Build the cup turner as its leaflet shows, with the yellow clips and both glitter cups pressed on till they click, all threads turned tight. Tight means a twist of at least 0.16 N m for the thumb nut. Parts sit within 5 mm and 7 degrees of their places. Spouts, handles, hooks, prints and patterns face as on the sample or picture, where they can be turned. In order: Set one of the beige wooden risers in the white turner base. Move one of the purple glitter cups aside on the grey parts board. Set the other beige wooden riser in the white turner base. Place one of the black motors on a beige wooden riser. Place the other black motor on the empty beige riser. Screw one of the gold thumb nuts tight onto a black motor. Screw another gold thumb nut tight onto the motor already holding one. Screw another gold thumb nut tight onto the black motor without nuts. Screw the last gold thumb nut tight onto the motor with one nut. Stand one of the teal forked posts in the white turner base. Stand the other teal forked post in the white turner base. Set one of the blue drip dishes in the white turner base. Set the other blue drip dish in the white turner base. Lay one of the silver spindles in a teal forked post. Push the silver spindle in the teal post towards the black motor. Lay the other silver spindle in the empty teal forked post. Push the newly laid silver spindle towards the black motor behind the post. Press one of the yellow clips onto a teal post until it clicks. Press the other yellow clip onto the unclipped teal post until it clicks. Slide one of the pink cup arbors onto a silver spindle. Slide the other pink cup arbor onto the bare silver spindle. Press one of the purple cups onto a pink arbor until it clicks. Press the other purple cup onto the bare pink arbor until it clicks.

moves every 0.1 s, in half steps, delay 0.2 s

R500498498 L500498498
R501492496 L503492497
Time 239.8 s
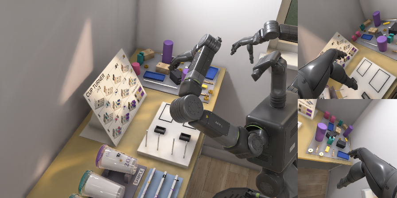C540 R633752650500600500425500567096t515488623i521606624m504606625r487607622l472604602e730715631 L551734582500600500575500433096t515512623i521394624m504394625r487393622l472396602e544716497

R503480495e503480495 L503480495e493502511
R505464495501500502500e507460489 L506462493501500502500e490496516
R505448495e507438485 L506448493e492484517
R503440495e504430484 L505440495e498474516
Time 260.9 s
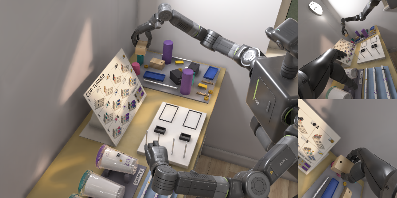C540 R501747657500600500401500512046t515517624i521578625m504578625r488578621l472573609e592738663 L519754465493589544508545411096t515512623i521394624m504394625r487393622l472396602e594740432

R502476375500460500500
R506476376498460500500
R510478377500462500500
R514476378500462502500
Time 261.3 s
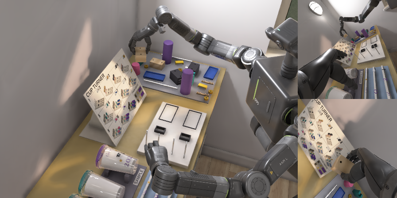C540 R500743634500600500401500486046t515517624i521578625m504578625r488578621l472573609e583741657 L519754465493589544508545411096t515512623i521394624m504394625r487393622l472396602e594740432

R518476377500464500500
R522478378498464500500
R524478378498464500500
R524478378500464500500
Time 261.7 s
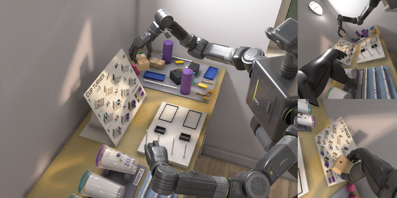C540 R502740611500600500408500462046t515517624i521578625m504578625r488578621l472573609e574742649 L519754465493589544508545411096t515512623i521394624m504394625r487393622l472396602e594740432

R526476379500464500500
R526478377500464500500t502532492i499483497r500496500
R526478379500464500500e461478448
R524478380498464500500e464470451
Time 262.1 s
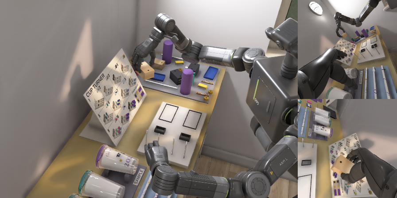C540 R506736588500600500419500441046t515517624i521578625m504578625r488578621l472573609e565742638 L519754465493589544508545411096t515512623i521394624m504394625r487393622l472396602e594740432

R524478380498464500500
R526480379498464500500
R526480379500464500500
R525484383500466502500
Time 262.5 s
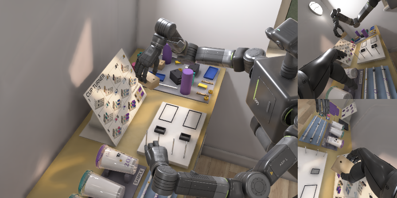C540 R511732565500600500436500423046t515517625i521578625m504578625r488578622l472573609e558738628 L519754465493589544508545411096t515512623i521394624m504394625r487393622l472396602e594740432

R521496390500468502500
R520516404498472500500
R517542426498478500500
R511560453498484500500
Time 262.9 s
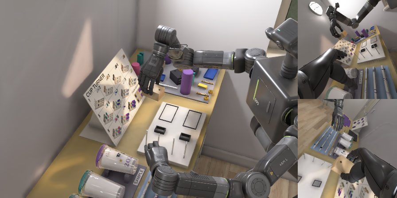C540 R515730542500600501455501411046t515517625i521578625m504578625r488578622l472573609e552735612 L519754465493589544508545411096t515512623i521394624m504394625r487393622l472396602e595740432

R507566477
R504564491500496500500
R502562499
R502560500
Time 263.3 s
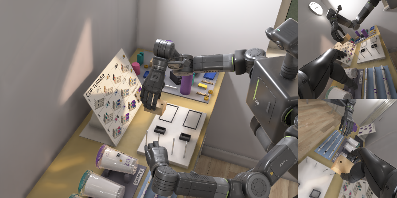C540 R517740531500600500466500406046t515517625i521578625m504578625r488578622l472573609e552741606 L519754465493589544508545411096t515512623i521394624m504394625r487393622l472396602e595740432

R501558502
R503560503
R501558502
R502558500
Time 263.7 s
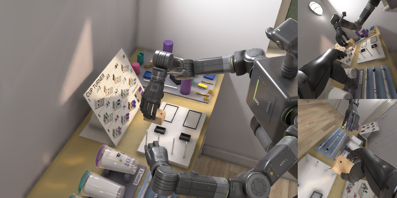C540 R517752530501600500466501406046t515517625i521578625m504578625r488578622l472573609e554748608 L519754465493589544508545411096t515512623i521394624m504394625r487393622l472396602e595740432

R502554500
R502542500
R501522502
hold
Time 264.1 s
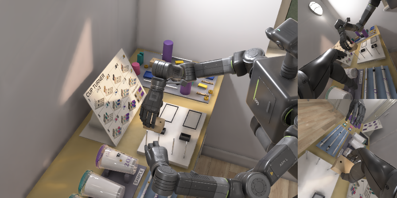C540 R517764530501600500466501406046t515517625i521578625m504578625r488578622l472573609e557755610 L519754465493589544508545411096t515512623i521394624m504394625r487393622l472396602e595740432

hold
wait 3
R501498504
hold
hold
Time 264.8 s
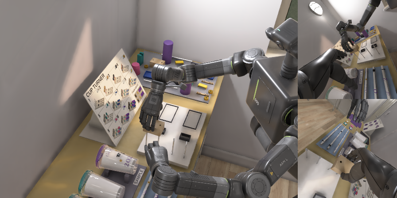C540 R517767530500600500466501406046t515517625i521578625m504578625r488578622l472573609e558756611 L519754465493589544508545411096t515512623i521394624m504394625r487393622l472396602e595740432

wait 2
R502500500500498500500
R502504500
R502506500500496500500
R501508502
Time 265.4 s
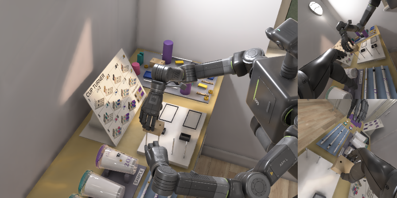C540 R517767531500600500466501406046t515517625i521578625m504578625r488578622l472573609e558756611 L519754465493589544508545411096t515512623i521394624m504394625r487393622l472396602e595740432

R501508502500496500500
R501510502
R502510500
R502510500
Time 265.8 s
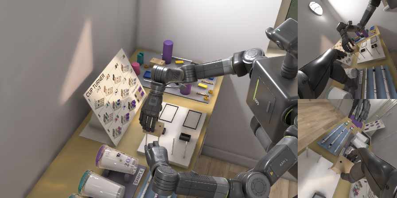C540 R517769531501600501468501405046t515517625i521578625m504578625r488578622l472573609e559757611 L519754465493589544508545411096t515512623i521394624m504394625r487393622l472396602e595740432

R502510500
R501510502
R501510502
R501510502
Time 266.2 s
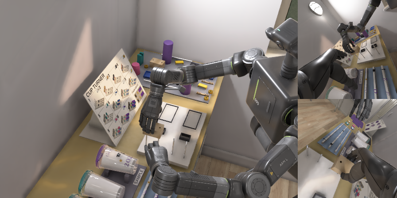C540 R517772530501600501469501405046t515517625i521578625m504578625r488578622l472573609e559758611 L519754465493589544508545411096t515512623i521394624m504394625r487393622l472396602e595740432

R504508501
hold
hold
hold
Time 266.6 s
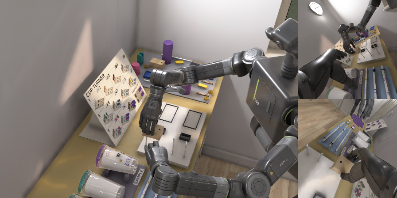C540 R517774531501600501469501405046t515517625i521578625m504578625r488578622l472573609e560760612 L519754465493589544508545411096t515512623i521394624m504394625r487393622l472396602e595740432

R502514500t502532491r500495499
R502530500
R501548502
R501554502t501534490i500482497m500489498
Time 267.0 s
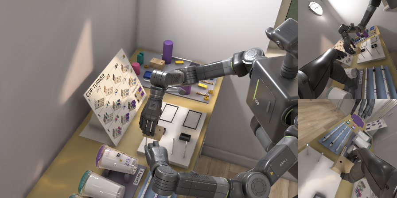C540 R517776530501600501469501405046t515517625i521578625m504578625r488578622l472573609e560760612 L519754465493589544508545411096t515512623i521394624m504394625r487393622l472396602e595740432

R501560502i500481496
R502560500
R502552500m500488497
R502546500
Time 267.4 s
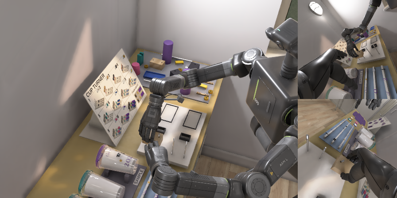C540 R517787531501600501469501405046t516517625i521578626m504578626r487578622l472573609e564765613 L519754465493589544508545411096t515512623i521394624m504394625r487393622l472396602e595740432

R502532500
R502524500
R502512500
hold
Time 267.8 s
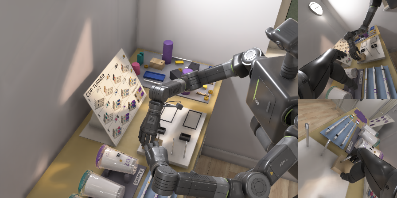C540 R517796531501600501469501405046t516517625i521578625m503578625r487577622l472573609e566768613 L519754465493589544508545411096t515512623i521394624m504394625r487393622l472396602e595740432

Ri500482497m501489498
hold
hold
R502498500
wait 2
Rt500533490
Rt499521496i500489499m500493499r500497500
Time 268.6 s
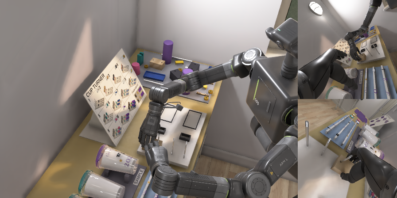C540 R517796530501600500469501405046t516517625i521578626m504578626r487577621l472573609e567769613 L519754465493589544508545411096t515512623i521394624m504394625r487393622l472396602e594740432

R501500502t500504500i500498500m500499500r500499500
Rt500499500i500501500m500501500r500501500l500501500
Rt500499500i500502500m500502500r500502500l500502500
Rt500499500i500502500m500502500r500503500l500503500
Rt500498500i500502500m500502500r500503500l500504500
Rt500492500i500507500m500506500r500507500l500511500
Rt500491500i500509500m500509500r500509500l500514500
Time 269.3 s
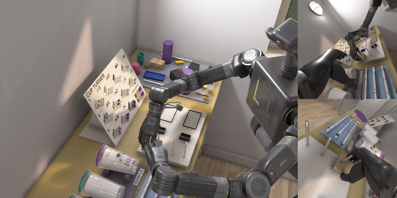C540 R517797531501600501469501405051t516514625i521580626m504580626r487580622l472575609e567769613 L519754465493589544508545411096t515512623i521394624m504394625r487393622l472396602e594740432

Ri500506500m500506500r500506500
Rt500498500i500501500
hold
Rl501500500
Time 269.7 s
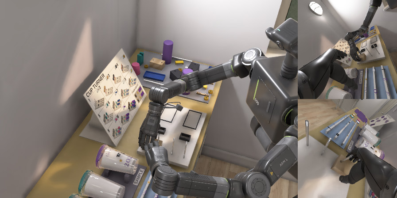C540 R517797531501600501469501405067t516506625i521588626m504588626r487588622l472589609e567769613 L519754465493589544508545411096t515512623i521394624m504394625r487393622l472396602e594740432

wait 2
R502480500
R502458500
R502424500
R502404500
R502392500
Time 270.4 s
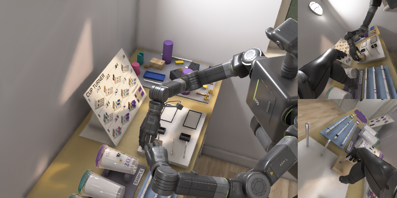C540 R517794530501600500469501405066t515506625i521587626m504588626r487588622l473590609e566768613 L519754465493589544508545411096t515512623i521394624m504394625r487393622l472396602e594740432

R502388500
R501388502
R501392502
R501412502
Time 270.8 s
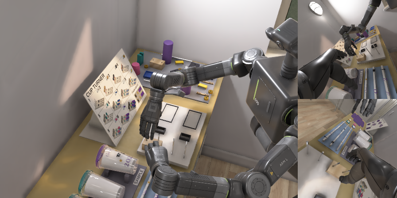C540 R517775530500600500469501405066t515506625i521587626m504588626r487588622l473590609e561760612 L519754465493589544508545411096t515512623i521394624m504394625r487393622l472396602e594740432

R502436500
R502464500
hold
hold
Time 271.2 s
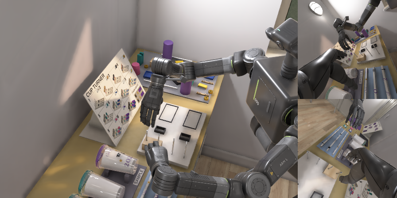C540 R517758531501600500469501405066t515506625i521587626m504588626r487588622l473590609e556751609 L519754465493589544508545411096t515512623i521394624m504394625r487393622l472396602e595740432

hold
hold
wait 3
B498496495
B494486481
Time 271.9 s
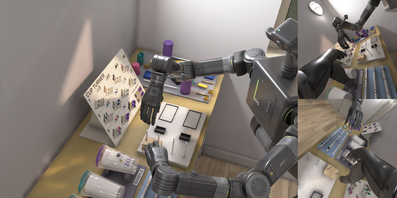C540 R517756530501600501469501405066t515506625i521587626m504588626r487588622l473590609e555751609 L519754465493589544508545411096t515512623i521394624m504394625r487393622l472396602e595740432

B488474465
R503498513 B485468456
B487471462
B493483479
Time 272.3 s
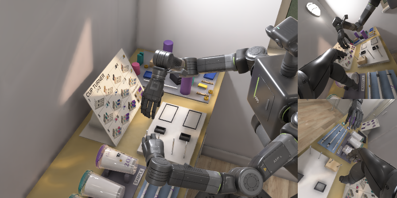C540 R518756545501600501463501407066t515506625i521587626m504588626r487588622l473590609e560751618 L516754479496589545503545411096t515512623i521394624m504394625r487393622l472396602e591740439

R501498486500500500500
hold
hold
R501498504
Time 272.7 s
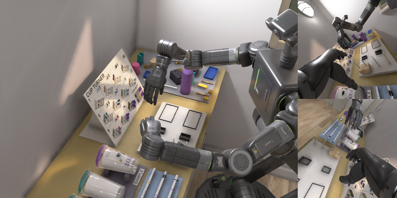C540 R521756561501600499458500409066t515506625i521587626m504588626r487588622l473590609e568751633 L515754496498590544498544410096t515512623i521394624m504394625r487393622l472396602e585740453

hold
hold
hold
hold
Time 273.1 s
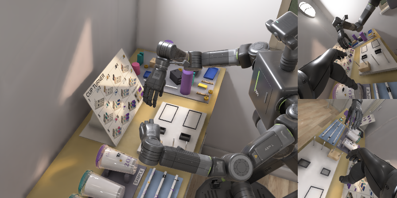C540 R520756560501600500458500409066t515506625i521587626m504588626r487588622l473590609e567751633 L515754494498589545498545411096t515512623i521394624m504394625r487393622l472396602e585740452

R501498496
hold
hold
Re499486512
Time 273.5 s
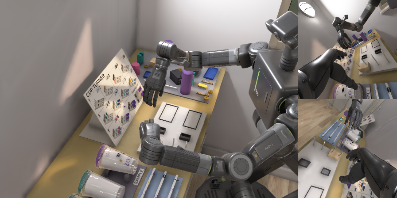C540 R520756559501600500458500409066t515506625i521587626m504588626r487588622l473590609e567751633 L515754494498589545498545411096t515512623i521394624m504394625r487393622l472396602e585740452

Re498468526
Re498456536
Re500452537
Re500450535
